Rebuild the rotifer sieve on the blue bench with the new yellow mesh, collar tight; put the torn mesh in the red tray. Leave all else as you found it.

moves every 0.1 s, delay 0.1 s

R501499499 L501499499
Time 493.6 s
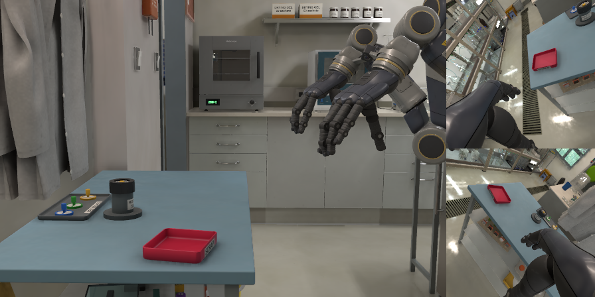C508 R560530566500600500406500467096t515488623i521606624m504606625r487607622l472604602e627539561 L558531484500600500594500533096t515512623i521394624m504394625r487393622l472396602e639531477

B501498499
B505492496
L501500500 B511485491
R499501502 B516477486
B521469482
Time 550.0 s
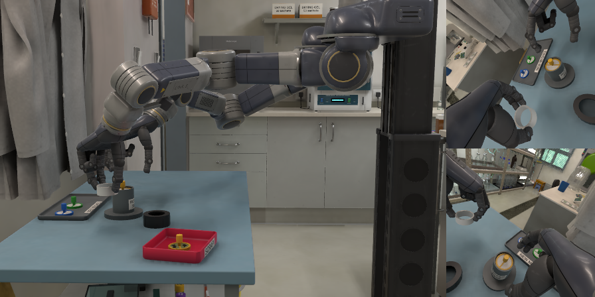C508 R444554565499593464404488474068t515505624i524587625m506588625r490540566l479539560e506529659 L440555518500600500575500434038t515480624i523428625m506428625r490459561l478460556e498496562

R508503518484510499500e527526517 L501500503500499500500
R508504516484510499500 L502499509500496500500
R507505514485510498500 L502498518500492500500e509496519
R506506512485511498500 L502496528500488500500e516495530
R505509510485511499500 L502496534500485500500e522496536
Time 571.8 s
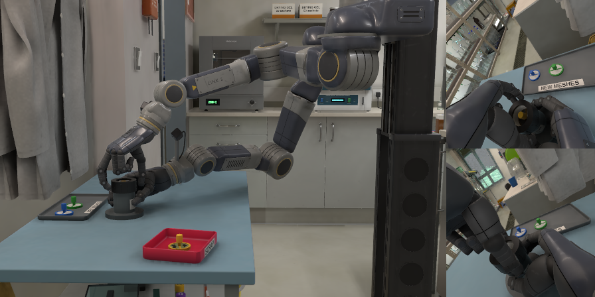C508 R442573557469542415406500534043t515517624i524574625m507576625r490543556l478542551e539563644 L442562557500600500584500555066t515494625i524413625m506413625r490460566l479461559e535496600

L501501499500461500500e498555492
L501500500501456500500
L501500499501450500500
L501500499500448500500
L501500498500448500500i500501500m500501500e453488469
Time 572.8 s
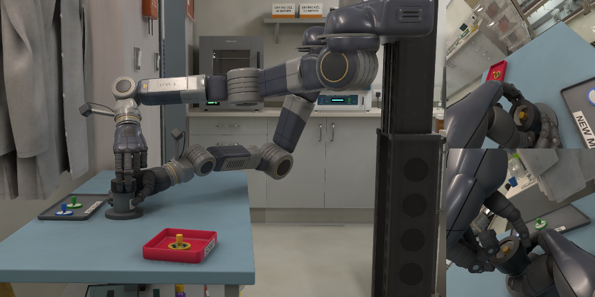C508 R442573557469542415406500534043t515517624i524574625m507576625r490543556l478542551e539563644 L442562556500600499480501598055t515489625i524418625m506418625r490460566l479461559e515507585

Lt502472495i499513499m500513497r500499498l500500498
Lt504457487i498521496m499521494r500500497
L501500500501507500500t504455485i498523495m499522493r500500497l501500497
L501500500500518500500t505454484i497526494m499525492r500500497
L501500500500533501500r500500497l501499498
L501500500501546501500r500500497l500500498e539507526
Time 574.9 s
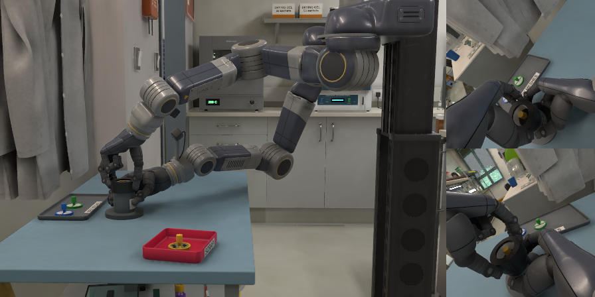C508 R442573557468542415406500535043t515517624i524574625m507576625r490543556l478542551e539564644 L442562556500600500586500449050t515486624i523420625m505421625r490457556l478458551e517489588

L501500500500523500500
R502502499500499500500 L502499500501518500500t500454484m501523493
L503499500501517500500e488502487
R501502498 L502500501500517500500
Rt501547482i498478493m499480493 L502500501500517500500t494454483i500527494
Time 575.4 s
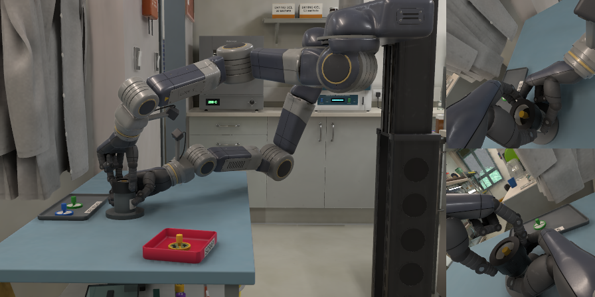C508 R442573557468542415406500535043t517516625i523573625m507574624r490543556l478542551e540564644 L441562556500600500557500418050t521486624i522420625m504423625r490457556l478458551e509492580

L502499501500514500500t491453483
L502500501500510500500
R501499500500500500500i499480495m500483496 L501499500500498500500t489453483i500526494m502520493
hold
Rt499549481 Lt488453483
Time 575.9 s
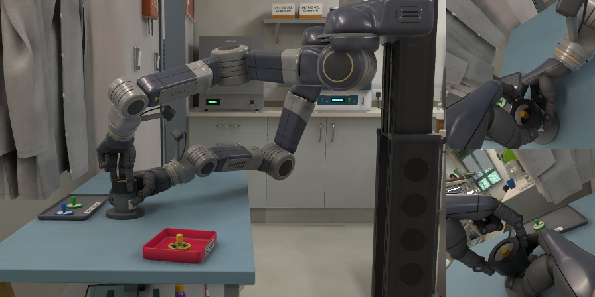C508 R441573558465542416408500538043t517514625i524571624m506572623r490543556l478542551e541564643 L441562556500600500547500412050t522486624i523420625m505423625r490457556l478458551e507493578

hold
hold
Rt498537490i499485497m499488497 L501500499500501500500t490466491i500519497m501515496
Rt499511499i500496500m500496500 L502500499500500500500t496490499i500505500m501505499
R501498499t500499500i500501500m500501500 L502499500500499500500t500501500i500499500m500499500
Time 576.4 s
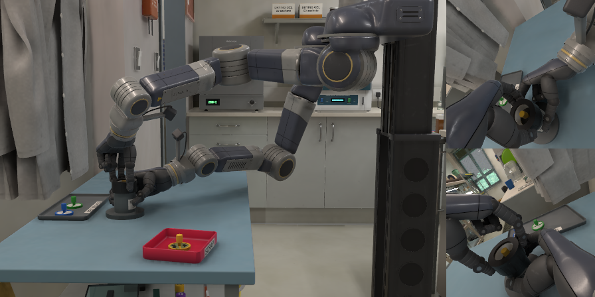C508 R441573558465542416408500538044t517513625i524572624m506572624r490543556l478542551e541564643 L441562556500600500549500413051t521487625i523420625m505422625r490457556l478458551e508493578

Rt500499499i500502500m500502500 L501499500500499500500t500502500i500498500m500498500
R501497499t500499499i500504500m500504500 L501500500500498500500t499502500i500497500m500497500
Rt500497499i500505500m500504500r500500501 L501500500500498500500t499504500i500496500m500496500
Rt499490499i500513501m500513501l500499501 L501499500500497500500t497512499i500488500m501488500r500501502l500500503
R502499501t499489500i500517501m500516501r500498506l501498505 L501498500500497500500t496511500i500488500m501488500r500502506l501502505
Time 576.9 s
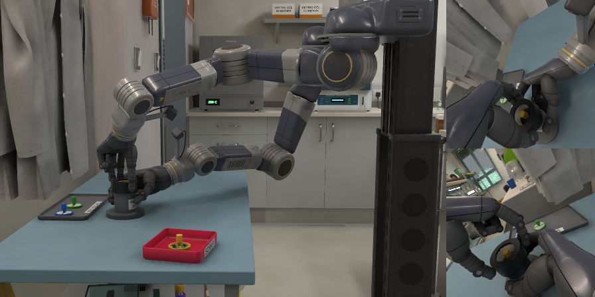C508 R441572557467542415407500536053t517509624i524577625m506577624r490543556l478542551e540564643 L441562556500600500553500415061t521491625i523414626m505417625r490457556l478458551e508493579

R504497508t499494500i500511500m500511501r500499504l500499504 L501492500500496501500t496507500i500494500m501492500r500501504l500501503
R509496517t499499500i500505499r500498506l500499503 L501486500500495501500t497501500r500501506l501502504e503490503
R514494529t499502500i500501500r500500503l501498503 L502481500500493500500t498499500i500501500r500501505
R517490539i500500501r500500502l501499503 L503478498500492500500r500502503l501501503
R519482542i500499500r500500502 L507472492500490500500i500501500r500500502
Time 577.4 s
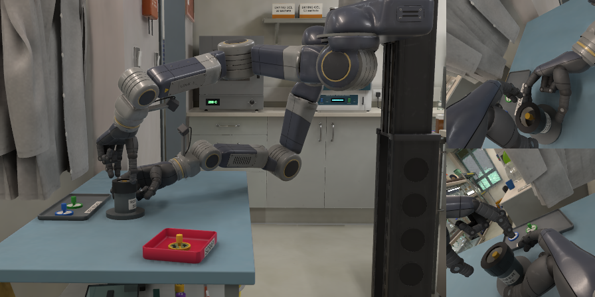C508 R445570567467542416407500536075t515502624i524592625m506591625r490541563l478538557e546565647 L442556556499600500561500421078t516500624i523406626m506407625r490460565l479461558e510489581

R518476541l500500501e526504513 L511467487500488500500l500500501e509481506
R517472537l500500501 L513466484500487500500e509480505
R515473533r500499501 L514470483500488500500e508484504
R511479525l501501501 L511478486500491500500e505487501
R507486516 L507486490500495500500e503493501
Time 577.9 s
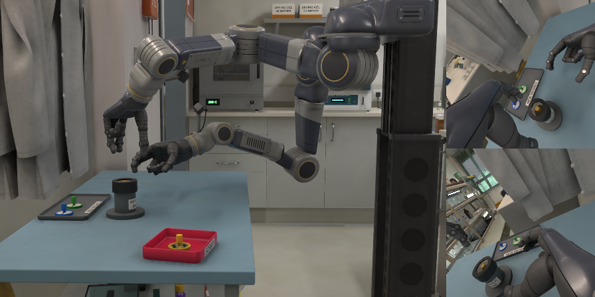C508 R454556589467542415407500536073t515502624i524591625m506591625r490540565l478539559e562568652 L448539548499600500578501437078t516500624i523407626m506407625r490459566l479461559e516478585

R504493507r500500501 L504493495500498499500e500497499
L501498498500499499500
R501499500
hold
hold
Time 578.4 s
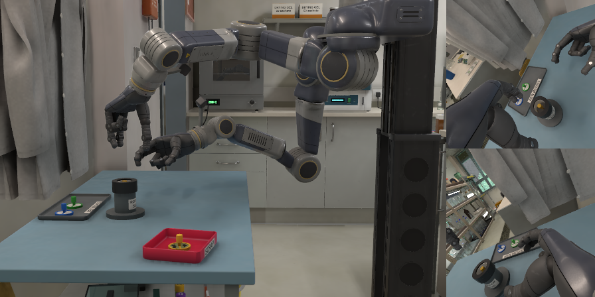C508 R455555591467542415407500536073t515502624i524591625m506591625r490540566l479539560e562568653 L448537547500600500579500439078t516500624i523407626m506407625r490459566l479461559e516478585

hold
hold
hold
hold
hold
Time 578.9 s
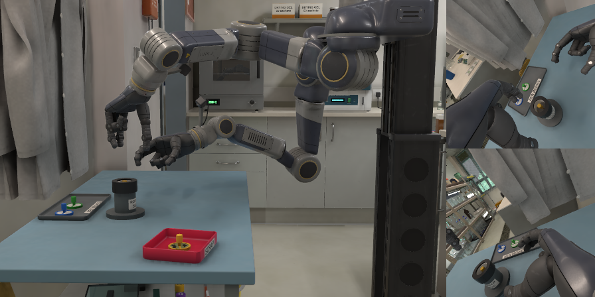C508 R455554591467542415407500536073t515502624i524591625m506591625r490540566l479539560e562568653 L448537547500600500579500439078t516500624i523407626m506407625r490459566l479461559e516478585

hold
hold
hold
hold
hold
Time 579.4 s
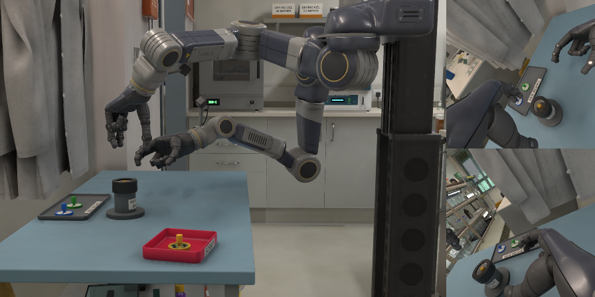C508 R455554591467542415407500536073t515502624i524591625m506591625r490540566l479539560e562568653 L448537547500600500579500439078t516500624i523407626m506407625r490459566l479461559e516478585

done
